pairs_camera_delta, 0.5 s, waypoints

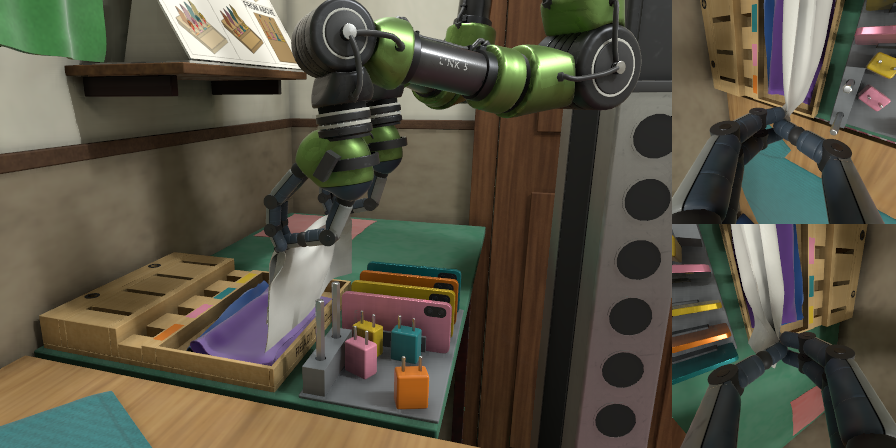R 0 -25 803, -49 79 38, -81 -57 14, 0, tips 0 -5 141, 12 4 144, -12 3 144. L -56 22 622, -49 79 38, 81 57 -13, 0, tips 0 -2 139, 12 -7 144, -12 -5 143. Base. Camera 350, -1 -97 -25

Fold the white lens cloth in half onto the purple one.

R: position x=-7 y=+20 z=+2 rotation rx=-0.5 ry=+0.2 rz=-0.6 thumb thumb_x=+0 thumb_y=+16 thumb_z=-9 index index_x=+0 index_y=-12 index_z=-6 middle middle_x=+0 middle_y=-14 middle_z=-7 | L: position x=-4 y=+21 z=+1 rotation rx=-0.1 ry=+0.2 rz=-0.3 thumb thumb_x=+0 thumb_y=-12 thumb_z=-7 index index_x=+0 index_y=+15 index_z=-8 middle middle_x=+0 middle_y=+12 middle_z=-6 | base forward=+0 left=+0 turn_left=+0.0
